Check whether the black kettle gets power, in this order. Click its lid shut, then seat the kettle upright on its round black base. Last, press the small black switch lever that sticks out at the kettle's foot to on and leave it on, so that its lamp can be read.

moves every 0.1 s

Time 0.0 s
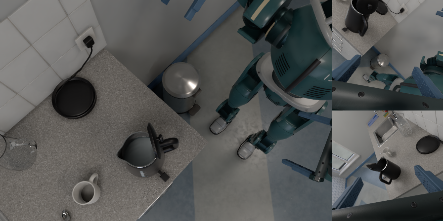C573 R505663372445551434449542575110e549682465 L573669284443566550527458587110e647690234

R500500500500500500497
R500504494501500500500
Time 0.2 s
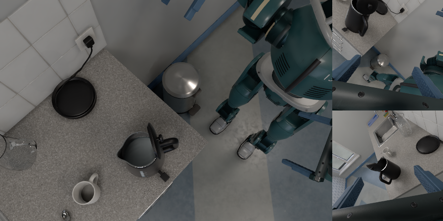C573 R505663372445551434449542575107e549682465 L573669284443566550527458587110e647690234

R500509484503500501494
R499516471505501501500
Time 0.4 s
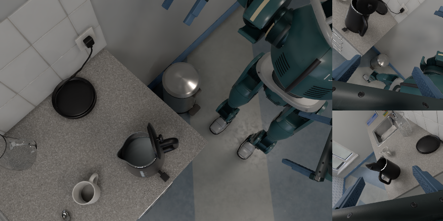C573 R505665368445553436449540576102e547680464 L573669284443566550527458587110e647690234

R499522461506502502494
R500523460506501502500
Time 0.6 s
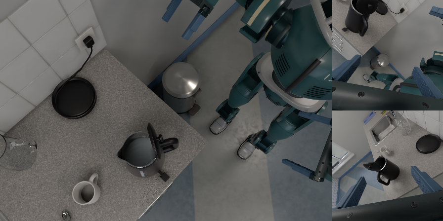C573 R504670359443555439450535579096e540675461 L573669284443566550527458587110e647690234

R500519467505501501500e459488474
R499516473503501501500
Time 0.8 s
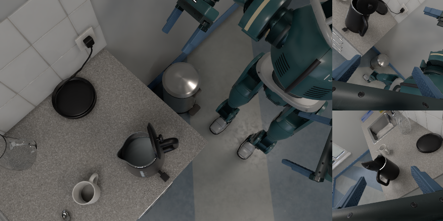C573 R504674353442557441450532580096e531672455 L573669284443566550527458587110e647690234

R499514476503501501494e487475483
R499515474504501501500e508450486
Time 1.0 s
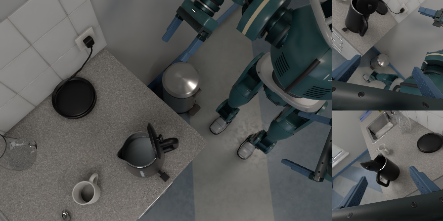C573 R504677348441558443450530581090e528668452 L573669284443566550527458587110e647690234

R500516469505501502500e519432479
R500519465506501502495e515431465
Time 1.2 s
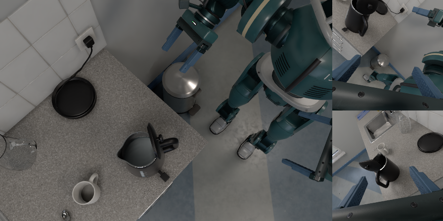C573 R504681341440559446451525583086e532654447 L573669284443566550527458587110e647690234

R499522460506501502500e505437449
R498525456507501502494e496446436
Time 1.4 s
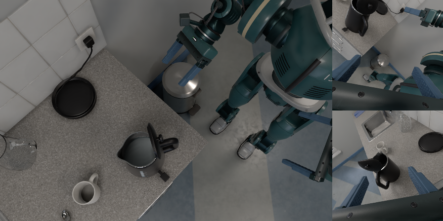C573 R503686332439561450451521585081e533640437 L573669284443566550527458587110e647690234

R498526454507501502500e483463428
R499527453508501502495e473483427
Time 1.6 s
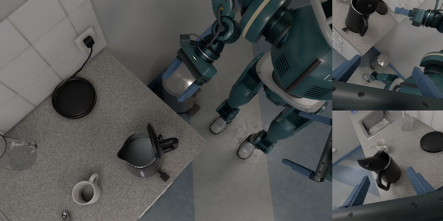C573 R503691323438563454452515586075e530632422 L573669284443566550527458587110e647690234

R498527453507501502500e469498428
R498527454507501502495e471508431
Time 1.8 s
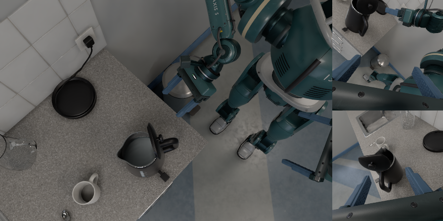C573 R503697313437565458452510587070e523631407 L573669284443566550527458587110e647690234

R498525457507501502500e471519436
R498523461507501503497e466534444
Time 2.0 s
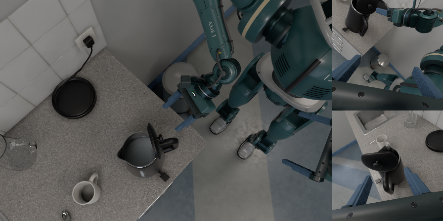C573 R503702304436566461452505588066e517634394 L573669284443566550527458587110e647690234

R498519469506501502500e467541457
R497515478504501501500e475539471
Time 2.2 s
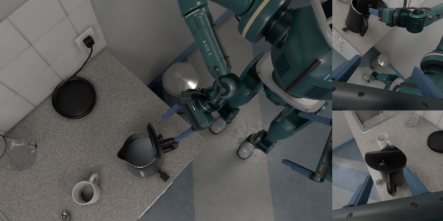C573 R503706298435567465453501588066e510642384 L573669284443566550527458587110e647690234

R499508489e487524485
R500502496e495509495
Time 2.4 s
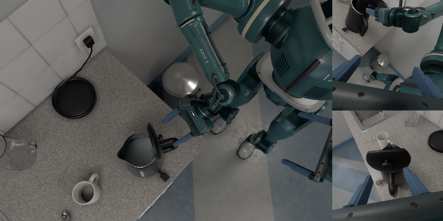C573 R502707296434567465453500588066e506648380 L573669284443566550527458587110e647690234

hold
hold
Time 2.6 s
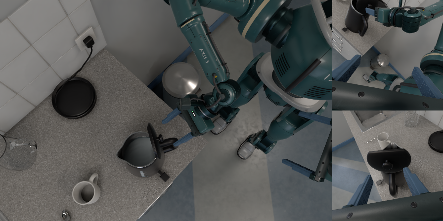C573 R502707296434567465453500588066e506649380 L573669284443566550527458587110e647690234

R488503497
R477504494
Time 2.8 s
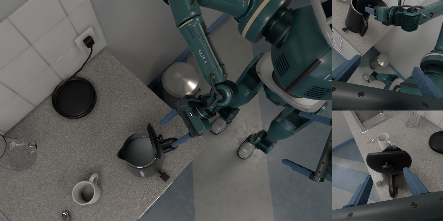C573 R499707295434567465453500588066e506649380 L573669284443566550527458587110e647690234

R468506492
R465506491
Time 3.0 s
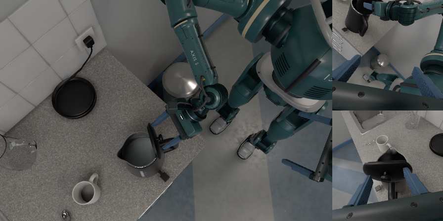C573 R493708293435567465453500588066e505651381 L573669284443566550527458587110e647690234

R464508490501501500500e493513499
R464510490501502501500
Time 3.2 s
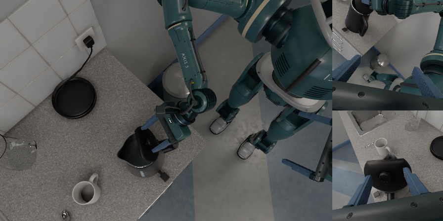C573 R485710291434567466454500589066e503653381 L573669284443566550527458587110e647690234

R466516490500502501500
R470520491500503501500
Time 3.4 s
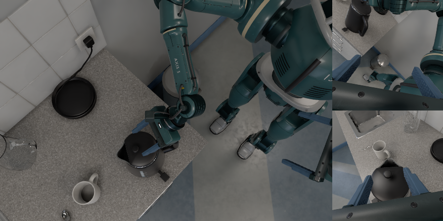C573 R478714289433567467455500589066e502656379 L573669284443566550527458587110e647690234

R475525493500503500500
R481527494499503500500
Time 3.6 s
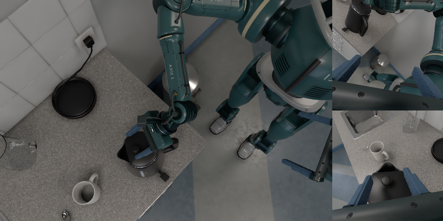C573 R473719287433567469457500590066e502658376 L573669284443566550527458587110e647690234

R487525497e495517493
R492520498500501500500e495516495
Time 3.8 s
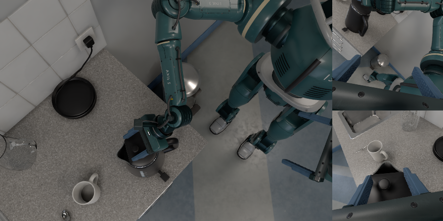C573 R471724286433567469459500591066e501662375 L573669284443566550527458587110e647690234

R496515500500501500500e496512497
R498512500e498508497
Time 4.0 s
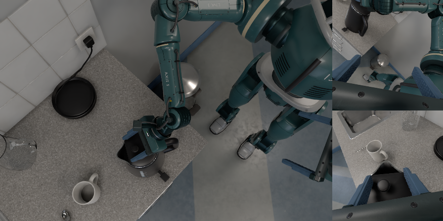C573 R470725286432566469459501591066e500664374 L573668284443566550527458587110e647690234

Re499506498
R500509503
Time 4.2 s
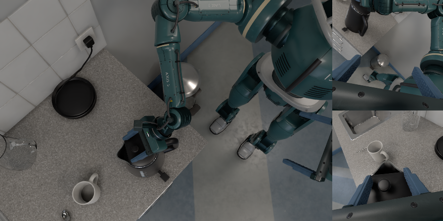C573 R470725285432566468459502591066e500665374 L574669284443566550527458587110e647690234

R505501504503501498500
R513493506504501497500
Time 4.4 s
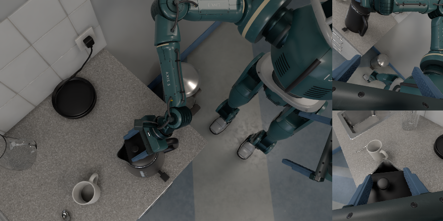C573 R472725287432567470460501592066e500664374 L573669284443566550527458587110e647690234

R525491508505503492500
R535493510505504488500e502493500
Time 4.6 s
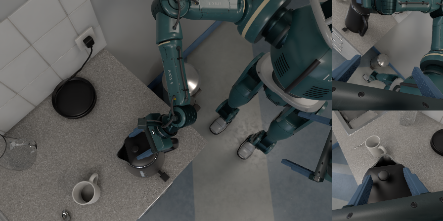C573 R477723288436572473462501592066e501662375 L573669284443566550527458587110e647690234

R540499511506506485500e500500498
R540507512507506484500e498506497
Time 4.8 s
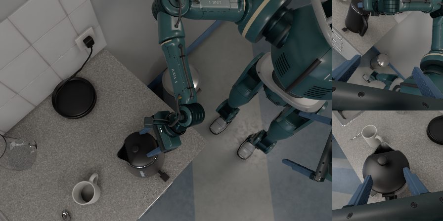C573 R486723291443580479466501594066e501662375 L573669284443566550527458587110e647690234

R540517512506505485500e497511496
R530519510504504489500e498508497
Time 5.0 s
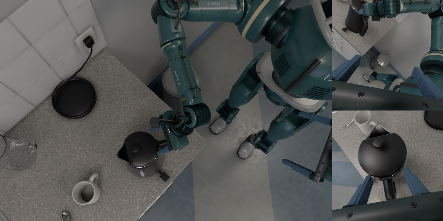C573 R494727293451586484469500595066e500664374 L573669284443566550527458587110e647690234

R515511506
hold
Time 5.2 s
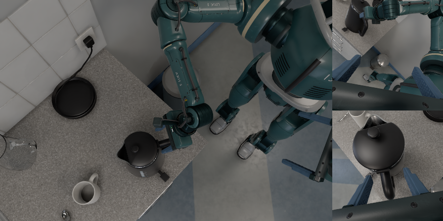C573 R496729294453587485470500595066e500665373 L573669284443566550527458587110e647690234

hold
hold
R500502500 L500502500
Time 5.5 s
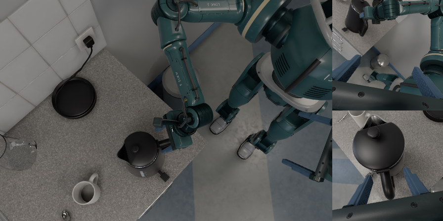C573 R496729294453587485470500595066e500664373 L573669284443566550527458587110e647690234

R500509500e500509501 L500508500e500508500
R500517500e500518501 L500517500e500517500
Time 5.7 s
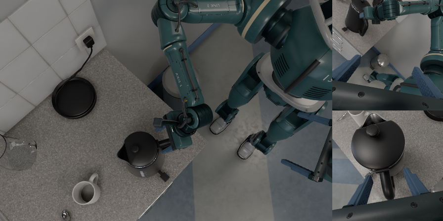C573 R496731294453587485470500595066e500666373 L573671284443566550527458587110e647691234

R500524500e500524501 L500524500e500524500
R499526499e499525500 L500527500e501526500
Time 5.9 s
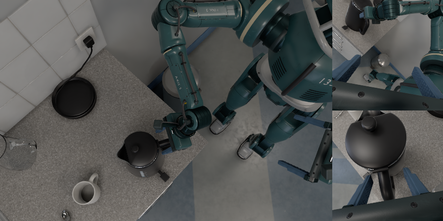C573 R496736294453587485470500595066e500671373 L573676284443566550527458587110e647696234

R500529500e499525499 L500528500e502527500
R500524500e500522500 L500524500e501523500
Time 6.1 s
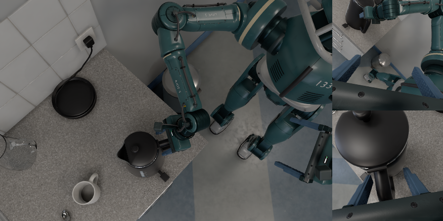C573 R496742294453587485470500595066e500676373 L573682284443566550527458587110e648702234

R500522500e500521501 L500522500e500522500
R500518500e500521501 L500518500e498520500
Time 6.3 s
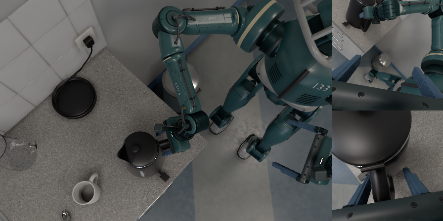C573 R496747294453587485470500595066e500681373 L573687284443566550527458587110e648707234

R500512500e500516502 L500512500e497514500
hold
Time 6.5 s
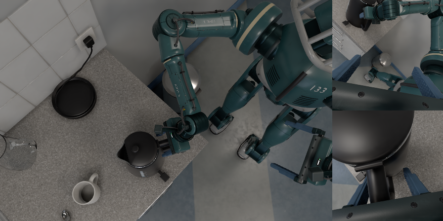C573 R496749294453587485470500595066e500684373 L573689284443566550527458587110e647710234

hold
hold
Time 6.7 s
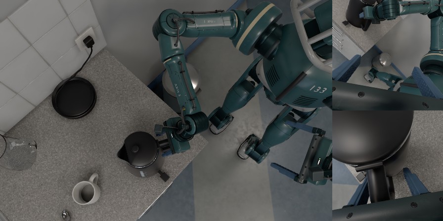C573 R496748294453587485470500595066e500685373 L573688285443566550527458587110e647710234

hold
hold
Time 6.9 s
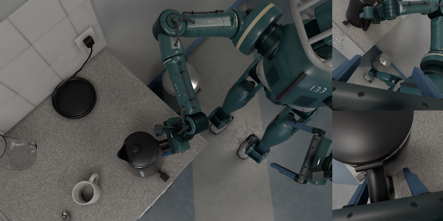C573 R496749294453587485470500595066e500685373 L573689284443566550527458587110e647710234

R500503499501496497487
R500505498502493495460
